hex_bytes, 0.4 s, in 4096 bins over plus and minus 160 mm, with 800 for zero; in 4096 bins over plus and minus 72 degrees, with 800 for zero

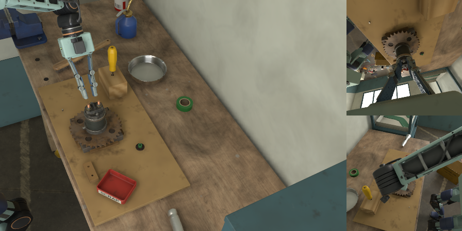R -193 966 913, 27 81 -52, 89 -1 45, 19. Camera 1125, 6 76 65, 100 -8 0

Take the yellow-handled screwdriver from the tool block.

7AB89A66280B98A7F9DD1
